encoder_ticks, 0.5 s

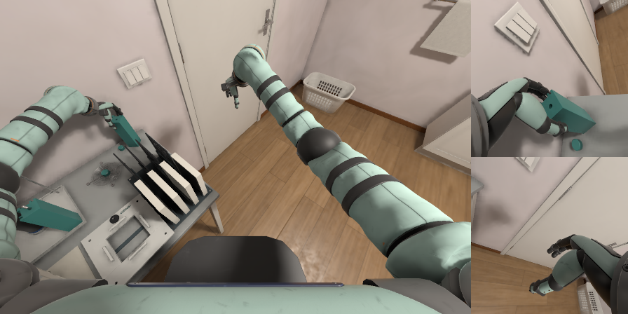R joints 71 6 -22 55 52 -89 39, 646 13 223, 0 -1 -100, 92 40 -1, 64, tips 13 1 104, 18 77 106, 4 78 105. L joints 50 62 -40 56 88 -57 18, 612 495 143, 0 0 -100, -100 -5 0, 55, tips 13 -5 104, 17 -73 105, 4 -73 105. Torso joints 305. Base. Head 0 52. Camera 103 2 619, 57 0 -82, 0 -100 0
2855,2115,1794,2671,2645,1035,2491,64,13,1,104,18,77,106,4,78,105,2613,2757,1597,2691,3050,1397,2252,55,13,-5,104,17,-73,105,4,-73,105,305,0,0,2048,2048,2634

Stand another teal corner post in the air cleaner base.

2855,2115,1794,2671,2645,1035,2491,64,13,1,105,18,78,106,4,78,105,2609,2749,1597,2679,3045,1409,2242,46,13,-10,104,17,-68,105,4,-68,105,305,0,0,2048,2047,2633
